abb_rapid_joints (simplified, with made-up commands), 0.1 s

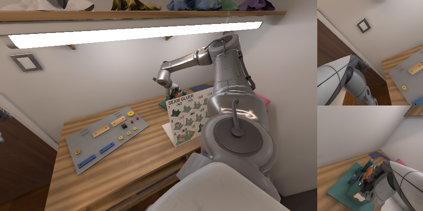R joints 84 85 -108 85 -112 73 -65, 553 -620 139, 1 -2 -100, 0 -100 2, 21, tips 16 33 133, 25 69 135, 7 70 136, -11 74 131. L joints 75 57 -53 123 61 -95 77, 634 150 361, 0 0 -100, -100 0 0, 104, tips 9 10 133, 25 -112 135, 6 -113 135, -11 -113 131. Torso joints 746. Base. Head -44 41. Camera 116 -60 653, 54 -53 -66, -70 -72 0
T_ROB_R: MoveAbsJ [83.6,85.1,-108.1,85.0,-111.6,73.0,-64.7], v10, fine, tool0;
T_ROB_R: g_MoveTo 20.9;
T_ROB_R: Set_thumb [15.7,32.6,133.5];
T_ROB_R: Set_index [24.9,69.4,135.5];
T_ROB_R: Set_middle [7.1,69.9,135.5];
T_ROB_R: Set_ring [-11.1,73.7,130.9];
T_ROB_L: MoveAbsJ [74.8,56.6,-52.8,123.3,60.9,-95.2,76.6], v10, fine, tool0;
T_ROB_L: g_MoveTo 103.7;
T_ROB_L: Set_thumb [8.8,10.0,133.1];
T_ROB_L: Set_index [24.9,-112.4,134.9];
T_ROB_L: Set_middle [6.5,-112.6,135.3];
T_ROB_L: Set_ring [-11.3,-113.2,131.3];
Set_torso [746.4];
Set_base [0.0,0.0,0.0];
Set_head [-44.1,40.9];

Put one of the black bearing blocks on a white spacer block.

T_ROB_R: MoveAbsJ [83.6,85.0,-108.1,85.1,-111.6,73.0,-64.6], v20, fine, tool0;
T_ROB_R: g_MoveTo 5.9;
T_ROB_R: Set_thumb [21.6,62.5,121.5];
T_ROB_R: Set_index [22.4,48.9,128.1];
T_ROB_R: Set_middle [6.3,57.0,130.4];
T_ROB_R: Set_ring [-11.1,73.1,131.4];
